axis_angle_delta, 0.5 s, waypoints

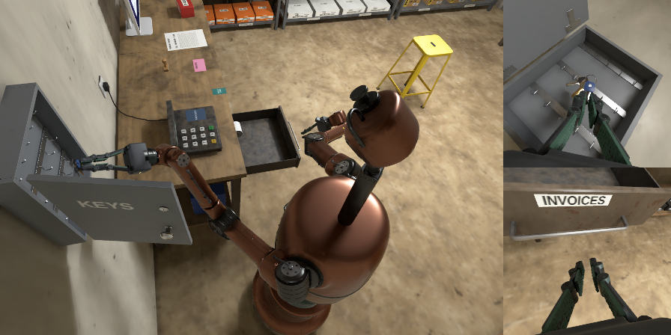R 410 -761 25, 59 22 -78, 67 -67 31, 16. L 745 348 770, 35 80 49, 68 -57 46, 8. Camera 103 526 1528, 26 -49 -84, -85 -53 5

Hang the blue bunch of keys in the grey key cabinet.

right position: 0.0 0.0 0.0
left position: 2.7 3.3 -0.3; rotation: 0.66 0.73 0.18 0.1; gripper: 0.0
